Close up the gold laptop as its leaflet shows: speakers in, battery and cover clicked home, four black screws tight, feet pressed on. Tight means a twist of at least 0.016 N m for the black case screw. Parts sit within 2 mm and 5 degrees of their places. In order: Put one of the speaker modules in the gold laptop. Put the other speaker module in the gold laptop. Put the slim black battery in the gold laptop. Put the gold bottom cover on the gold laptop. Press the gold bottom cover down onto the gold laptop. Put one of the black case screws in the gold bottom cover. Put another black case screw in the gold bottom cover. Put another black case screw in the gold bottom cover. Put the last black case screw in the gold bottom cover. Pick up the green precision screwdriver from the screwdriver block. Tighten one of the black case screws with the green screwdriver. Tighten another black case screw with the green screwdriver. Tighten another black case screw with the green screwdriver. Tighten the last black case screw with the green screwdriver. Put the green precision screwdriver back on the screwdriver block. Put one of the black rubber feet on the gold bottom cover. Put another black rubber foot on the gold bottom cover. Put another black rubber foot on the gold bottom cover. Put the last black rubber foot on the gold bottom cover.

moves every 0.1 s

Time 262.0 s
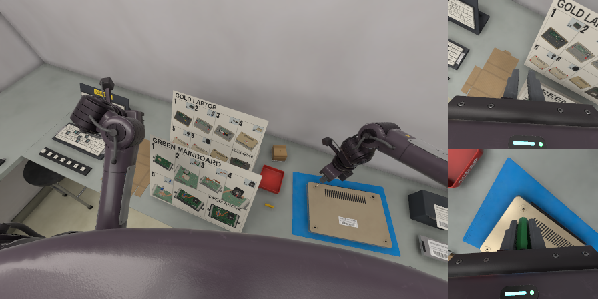C558 R598676325500600500591500541018e619573262 L426623354500583556600500500014e432622255

R500501498500558500500
R500501498500559500500
R500501498500559500500
R500501498500559500500
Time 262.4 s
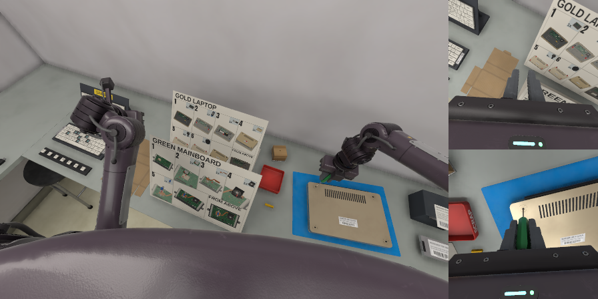C558 R599676325500600500590500456018e619576260 L427623354500583556600500500014e432622255

R499501498500559500500
R499501498500559500500
R499501498500560500500
R499501498500560500500
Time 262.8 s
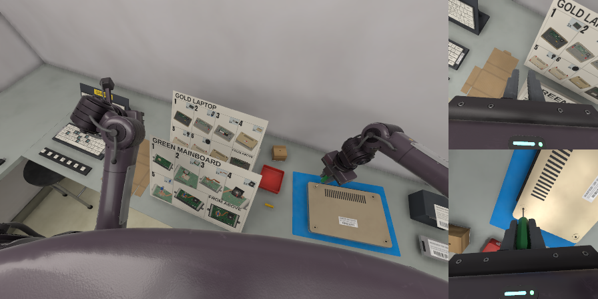C558 R599676325500600500521500402018e618579259 L426623354500583556600500500014e432622255

R499501498500559500500
R499501498500559500500
R499501498500559501500
R499501498500559501500e497506501
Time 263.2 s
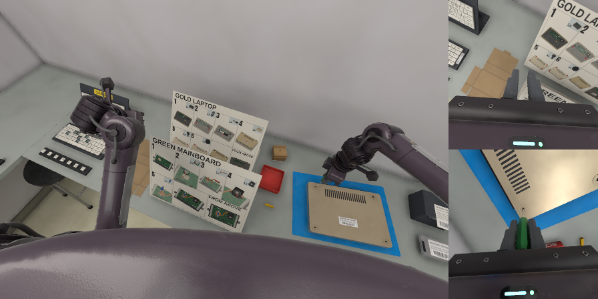C558 R599676324500600500437501422018e617582257 L426623354500583556600500500014e432622255

R499501498500559501500
R499501498500559500500
R499501499499560500500
R499501499500560501500
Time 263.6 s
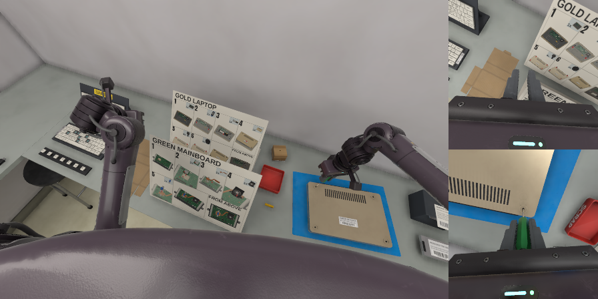C558 R598676324500600500400500501018e616585256 L427623354500583556600500500014e431622255

R499501498500559500500
R499501498500555500500
R499501498500534500500
R499501498500512500500
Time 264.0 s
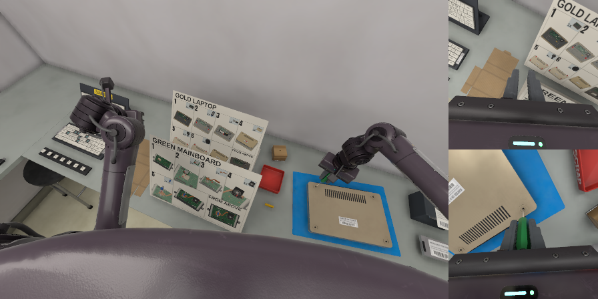C558 R598676324500600500426500567018e614588255 L426623354500583556600500500014e431622255

hold
hold
R499498498
R499496498500497501500
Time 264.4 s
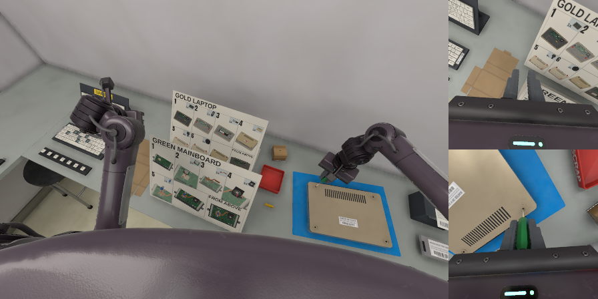C558 R598676324500600500427500569018e614588255 L426623354500583556600500500014e431622255

R499496498500476501500
R500497499500453500500
R500498499500444500500
R500499499500443500500
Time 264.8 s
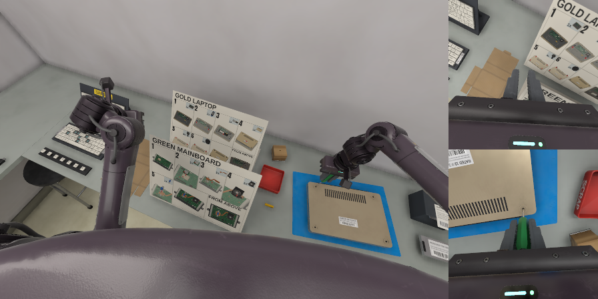C558 R598675324499600500401499516018e616586255 L426623353500583556600500500014e431622255

R500499499500442500500
R500499500500442500500
R500499500501442500500
R499499499501442500500
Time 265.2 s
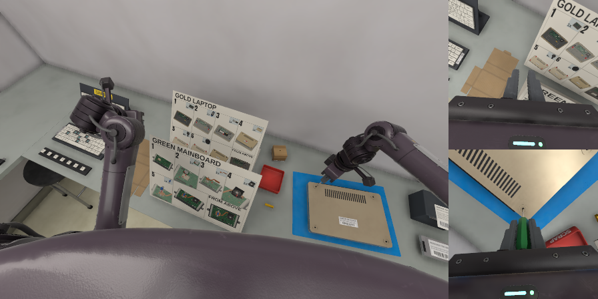C558 R599675324500600500425499433018e617583257 L426623353500583556600500500014e431622254

R499498499501442500500
R500499499500442499500e502491507
R499499499500442499500
R499499500500442500500
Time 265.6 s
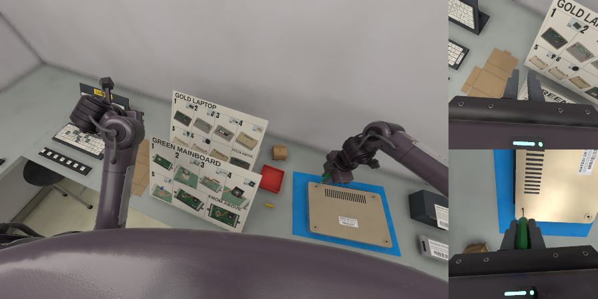C558 R599675324500600500506500400018e618579258 L426623353500583556600500500014e431622255

R499499499500442500500
R499498499500442500500
R499499499500442500500
R499499499500442500500
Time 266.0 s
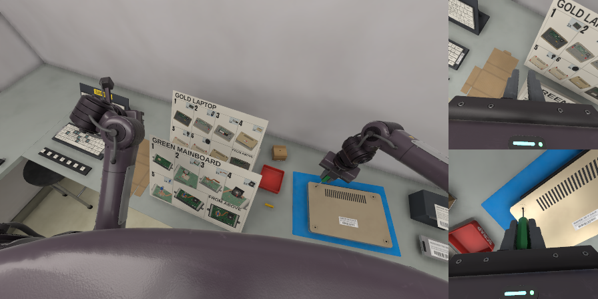C558 R598675324500600500582499442018e619576260 L426623353500583556600500500014e431622255

R499499499500442500500
R499499499500442501500
R498499500500442501500
R498499499501444500500
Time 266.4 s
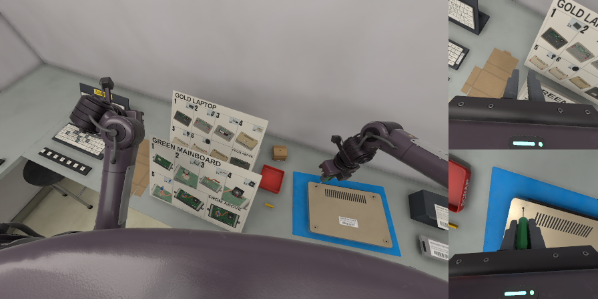C558 R598675324500600500596500528018e619574261 L426623353500583556600500500014e431622255

R498500499501450500500
R499500499500460500500
R499501498500477500500
R499502499
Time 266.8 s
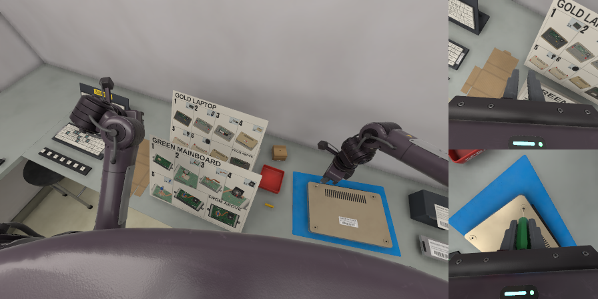C558 R598676324500600500565500576018e619572262 L426623353500583556600500500014e431622255

R499501499500499500500
hold
hold
R499501499500509500500
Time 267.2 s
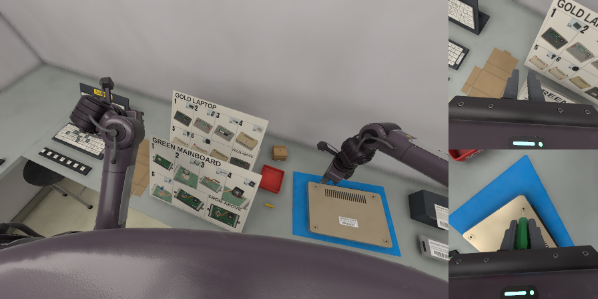C558 R598676325500600500565500576018e619572262 L426623353500583556600500500014e431622255

R499501499500521500500
R499501499500537500500
R500501499500551500500e498504501
R500501499500558500500
